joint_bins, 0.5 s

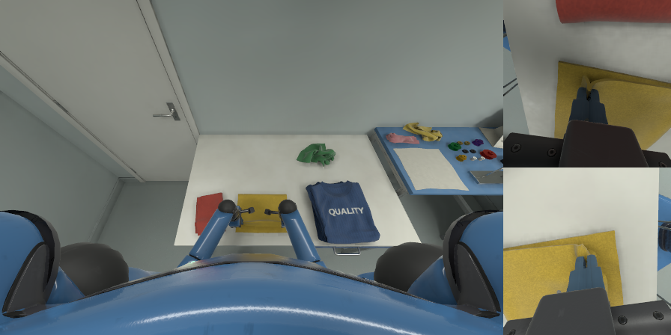R joints -14 -13 95 -6 -84 105, 339 -177 845, 1 -11 -99, -100 0 -1, 3. L joints -23 -10 92 10 -77 111, 340 61 844, 0 -19 -98, 100 0 0, 4. Torso joints 845. Base. Head 0 57. Camera 100 0 1757, 54 0 -84, 0 -100 0

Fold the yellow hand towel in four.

140 127 118 142 143 114 0 121 133 113 119 134 135 3 128 128 128 128 128 128
